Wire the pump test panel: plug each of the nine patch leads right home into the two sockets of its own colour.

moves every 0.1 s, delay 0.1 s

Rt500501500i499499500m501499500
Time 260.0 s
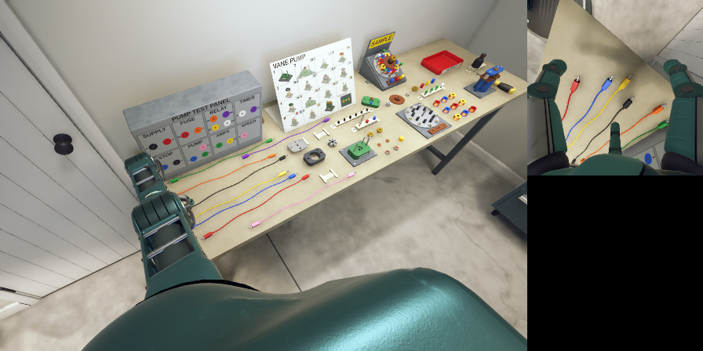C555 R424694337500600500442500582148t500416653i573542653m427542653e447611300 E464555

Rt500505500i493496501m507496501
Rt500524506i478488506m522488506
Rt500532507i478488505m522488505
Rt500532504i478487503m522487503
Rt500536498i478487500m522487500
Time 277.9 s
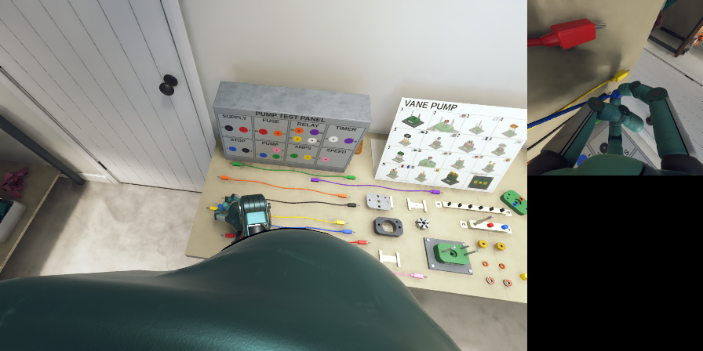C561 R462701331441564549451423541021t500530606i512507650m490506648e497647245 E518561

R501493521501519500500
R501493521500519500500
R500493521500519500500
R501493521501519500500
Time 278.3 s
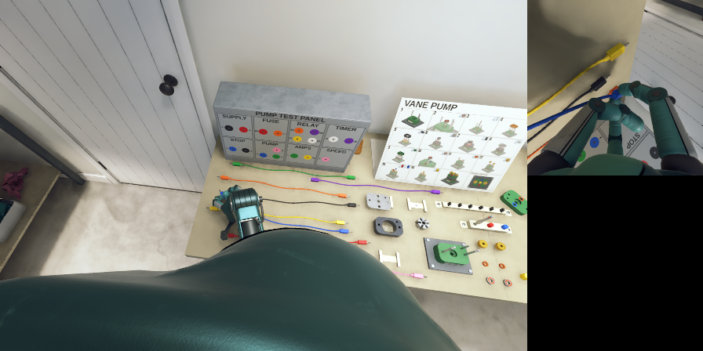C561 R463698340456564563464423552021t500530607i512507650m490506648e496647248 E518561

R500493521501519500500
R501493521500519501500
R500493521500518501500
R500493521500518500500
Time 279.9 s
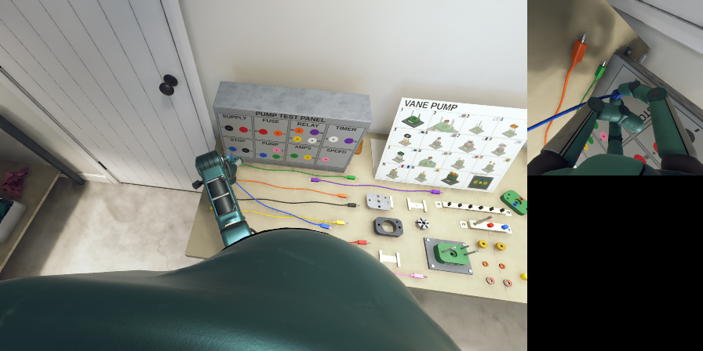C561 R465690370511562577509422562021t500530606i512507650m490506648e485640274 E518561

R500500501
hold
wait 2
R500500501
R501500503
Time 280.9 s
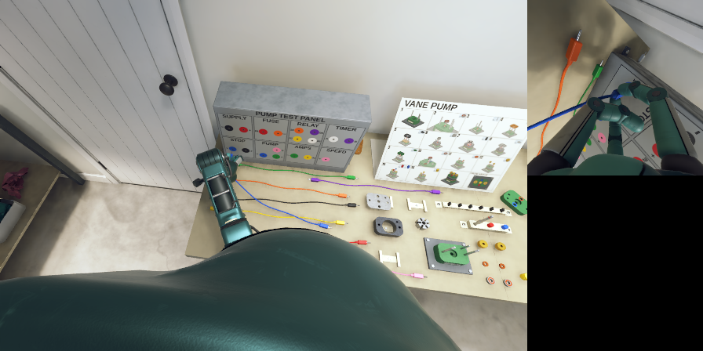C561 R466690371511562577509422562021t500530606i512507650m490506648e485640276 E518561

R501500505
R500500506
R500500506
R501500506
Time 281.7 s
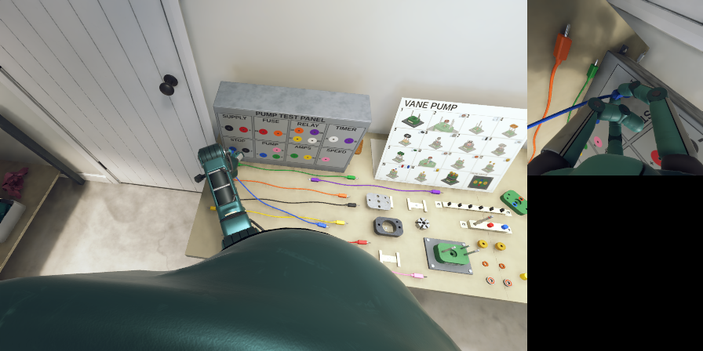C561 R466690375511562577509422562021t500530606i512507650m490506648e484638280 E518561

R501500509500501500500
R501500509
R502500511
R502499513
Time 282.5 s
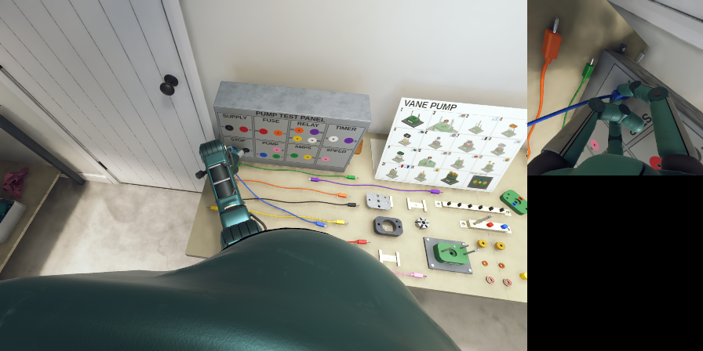C560 R467690379512563577509422562021t500530606i513507649m490506647e484636285 E518561

R500500502
Rt500500501
hold
hold
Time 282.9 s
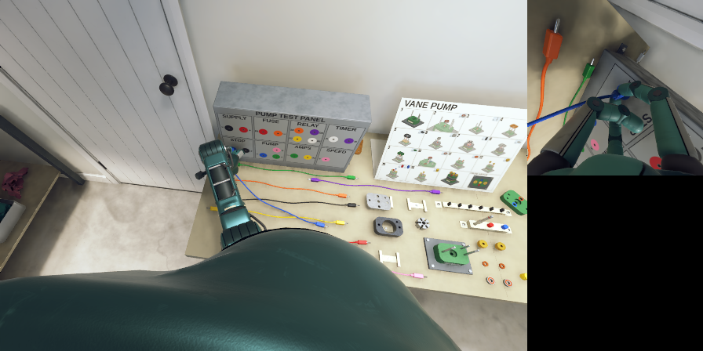C561 R467690378512563577509422562020t500529605i513507649m490506647e484637282 E518561

hold
R501499500501501500500
R500499497
hold
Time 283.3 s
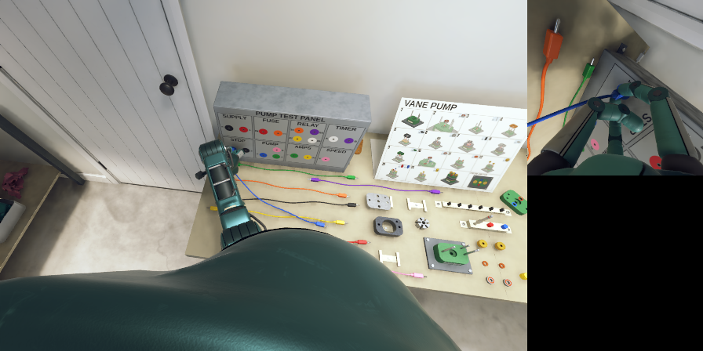C561 R467690378512563577509422562020t500529606i513507649m490506648e484637282 E518561

hold
hold
hold
Ri509505498m491505498
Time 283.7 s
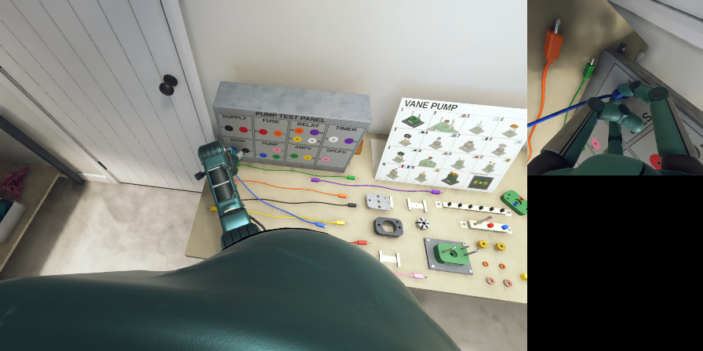C561 R467690377512562577510422561021t500529606i513507650m490506648e484637281 E518561

hold
Ri509505498m491505498
Ri508504501m488507501
Ri502501503m494503504
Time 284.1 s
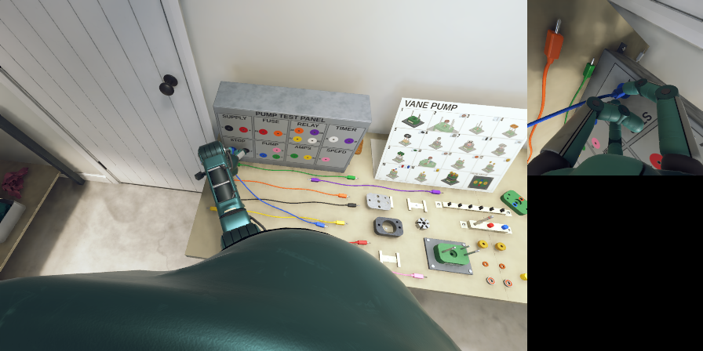C561 R467690377512562577510422561032t500529606i520512647m483510646e484637281 E518561

Rt500500499i498499504m500500504
Rt500500498i497498503m504498503
Rm503499503
Ri499499501
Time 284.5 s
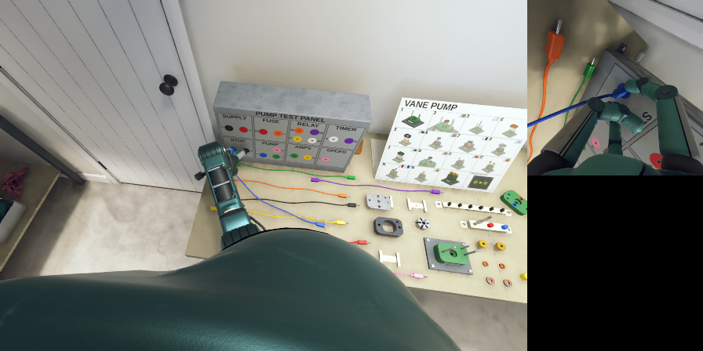C561 R467690377512562577510422561036t500529605i522513651m479512650e484637281 E518561

Rt500500501
hold
Rt500500502
R500500499
R500498497
R500495493
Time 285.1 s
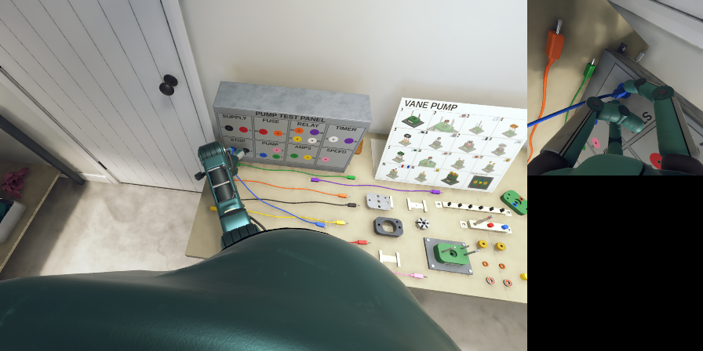C561 R467690377512562577510422561035t500529606i521512652m479512652e484637281 E518561

R502492487500502500500
R505490482500505500500
R510488477500509500500
R515487474500512500500
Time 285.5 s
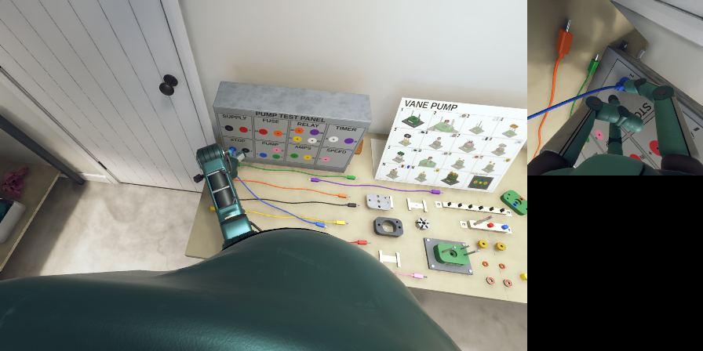C561 R468687372515562577512422561035t500529606i521512652m479512652e485639277 E518561

R520489472500516500500
R524492473500518500500
R526497475500519500500
R528500476499519500500
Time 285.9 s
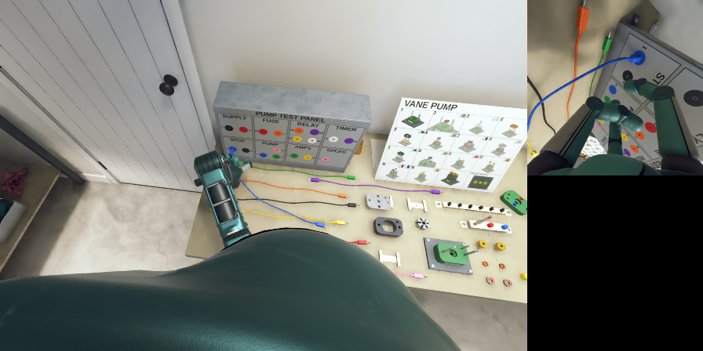C561 R475683361530562572524422558035t500529606i521512652m479512652e487643269 E518561

R529503477499519500500
R530505477500519500500
R531507478500519500500
R532507478500519500500
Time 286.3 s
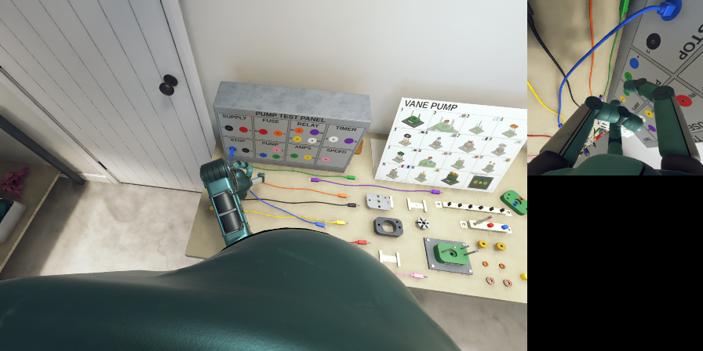C561 R488683350548563561539422549035t500529606i521512652m479512652e490644263 E518561

R532508479499519500500
R533509479499519500500
R534510479500519500500
R534509479500519500500
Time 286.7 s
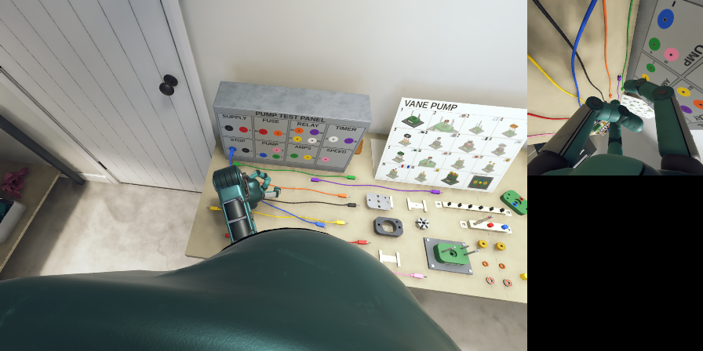C561 R501687341562564546551423538035t500529606i521512652m479512652e493646259 E518561

R535510478500519500500
R536510478500518500500
R538511478500518500500
R538512477500519500500
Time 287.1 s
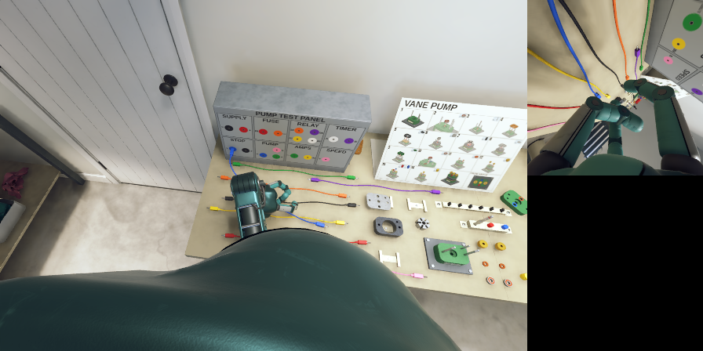C561 R516691331572564528560423523035t500529606i521512652m479512652e496646254 E518561

R537513477500518500500
R535513479500517500500
R530512482500514500500
R523511487500511500500
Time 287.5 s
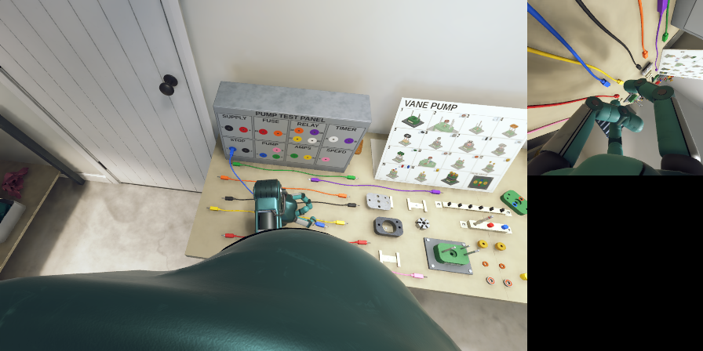C561 R532696321576564508564423507035t500529606i521512652m479512652e498647251 E518561

R513510492500507500500
R506508497
R502506499
R501504499
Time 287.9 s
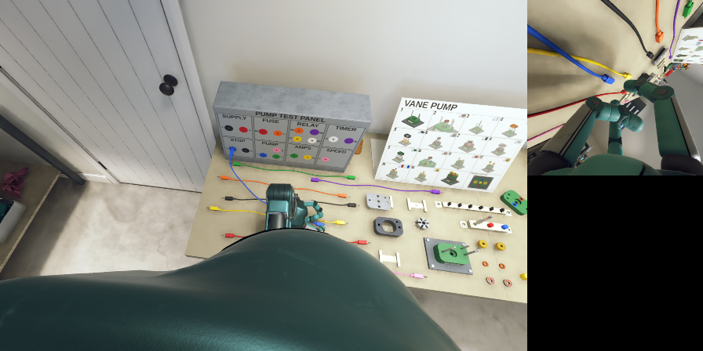C561 R538700317576564500564424499035t500529606i521512652m479512652e498647251 E518561

R500502500
hold
hold
hold
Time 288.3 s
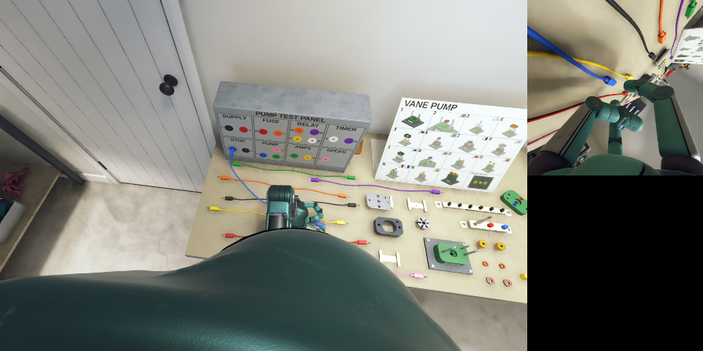C561 R538702317577564500564423499035t500529606i521512652m479512652e498647251 E518561

R500502500
R500505500499501500500
R501509500
R501511501500501500500
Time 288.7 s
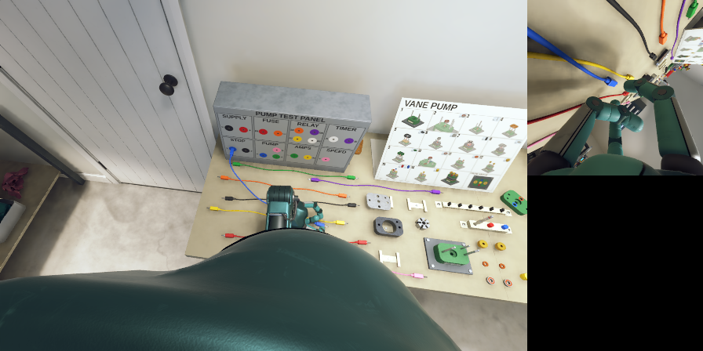C561 R538703317577564499564423500035t500529606i521512652m479512652e498647252 E518561

R501512500
R500510500
R500507500
R500505500
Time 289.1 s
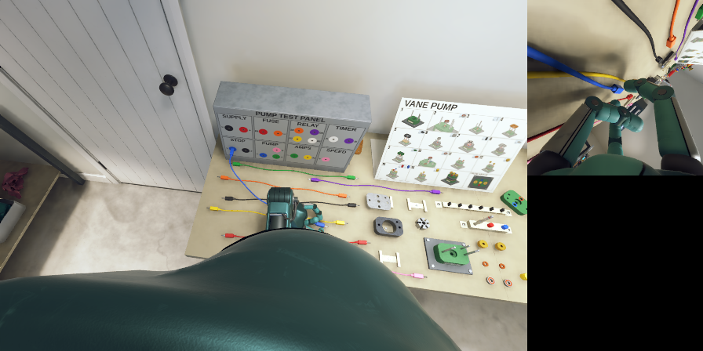C561 R539707317577564498564423499035t500529606i521512652m479512652e498647253 E518561

hold
R500501500
hold
hold
Ri492495500m509495500
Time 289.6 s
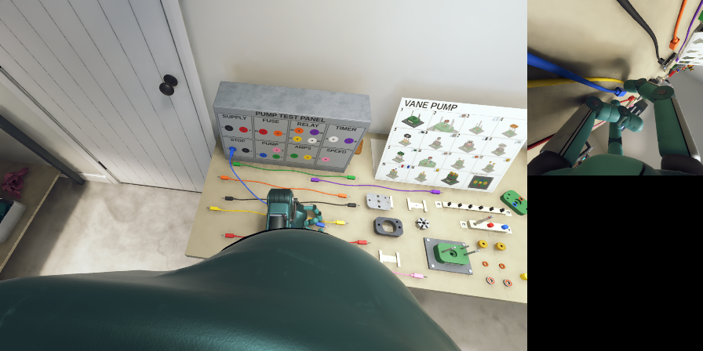C561 R539708317577564498564423499035t500529606i521512652m479512652e498647253 E518561

Ri483490492m518490491
Ri482489490m518489490
Ri482490489m518490488
Ri483490488m517490488
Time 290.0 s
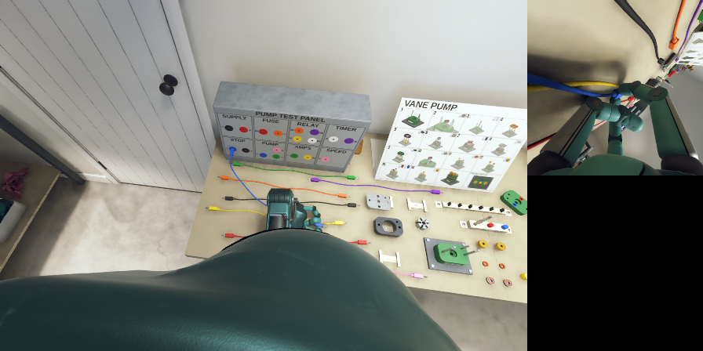C561 R539708317577564499564423499021t500529606i512507649m489506649e498647253 E518561

Ri483490488
hold
Rt500500499
Rt500500498
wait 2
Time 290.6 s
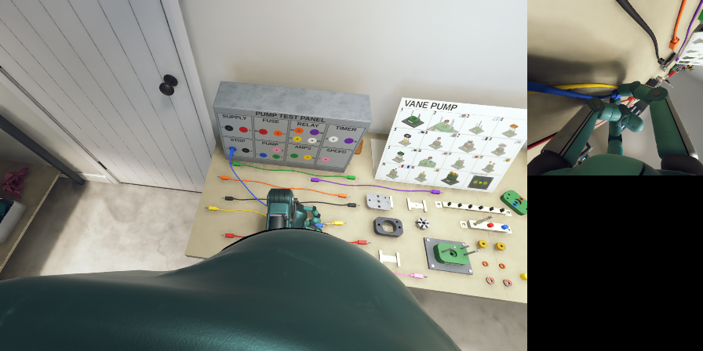C561 R539708317577564498564423499020t500529605i512507649m489506649e498647253 E518561

hold
R500497500
R499493501500499500500
R495490504500496500500
R491488508500493500500
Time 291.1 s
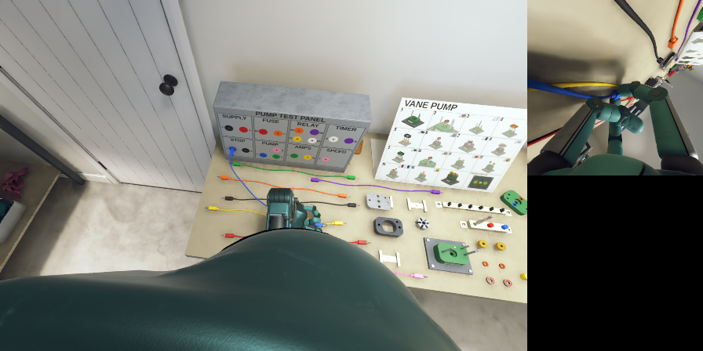C561 R539707317577564499564423499020t500529604i512507649m489506649e498647253 E518561

R487488512500489500500
R483490515500486499500
R479492518500483499500
R478494520500481500500
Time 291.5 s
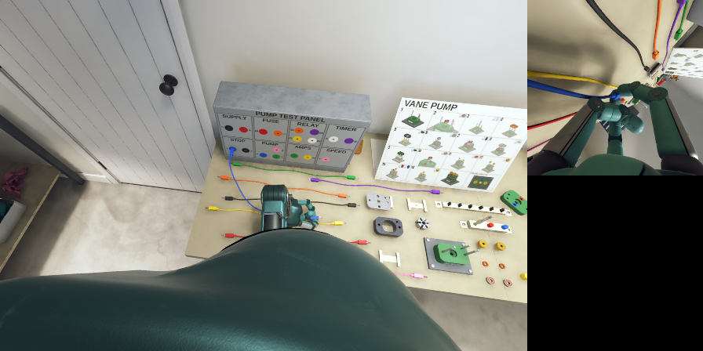C561 R534702322576564510564423509020t500529604i512507649m489506649e498647252 E518561

R478495520500481500500
R479496519500481500500
R480496519500481500500
R480496519500481500500
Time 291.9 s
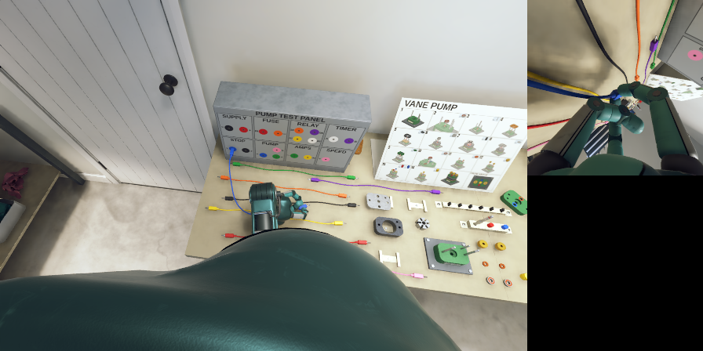C561 R524700331571564530558423525020t500529604i512507649m489506649e497647252 E518561

R480496519501481500500
R480496519501481500500
R480497519500481500500
R480496520500480500500
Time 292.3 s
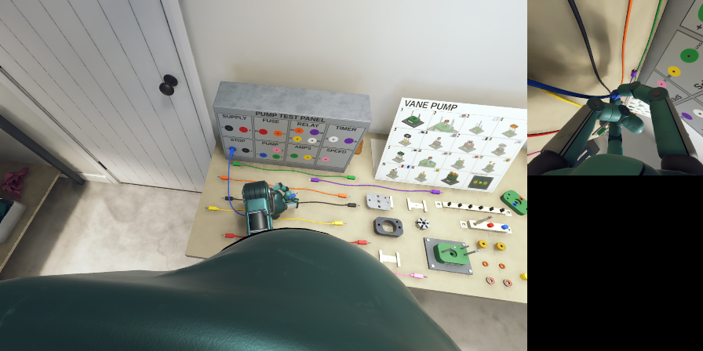C561 R516699339561563548549423540020t500529605i512507649m489506649e497647253 E518561

R480496520500480500500
R481496520501481500500
R481497520501481500500
R481497520500481500500
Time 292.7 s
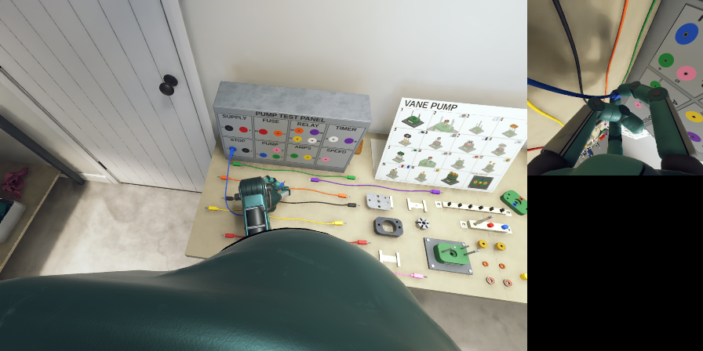C561 R507697348545563563536422551020t500529604i512507649m489506649e496646255 E518561

R480496521500481500500
R480495521500481500500
R482496520500482500500
R485497519500485500500
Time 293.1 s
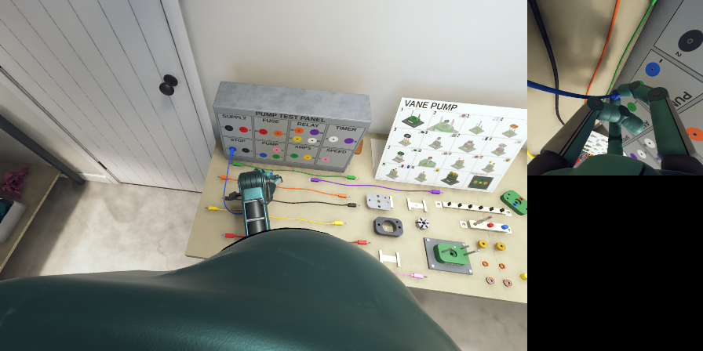C561 R499696357526563573521422559020t500529604i512507649m489506649e495646260 E518561

R489498517500489500500
R493498515501492501500
R497498512501495501500
R500499508500498500500
